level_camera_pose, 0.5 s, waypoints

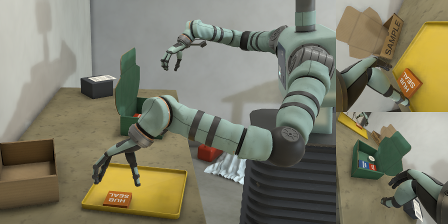R 27 364 1577, -15 98 -10, -81 -18 -56, 36, tips 13 15 105, 18 64 105, 4 64 105. L -106 470 807, -3 97 -23, 99 0 -12, 81, tips 13 10 103, 18 -88 105, 4 -89 106. Base. Camera 537, 1 34 94, 100 -4 0
R507591644485598490419482444036t500500500i500500500m500500500 L474618452497597477599500488081t500500500i500500500m500500500 B500500500

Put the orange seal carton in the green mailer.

L474620452497597476599500487081t500501500
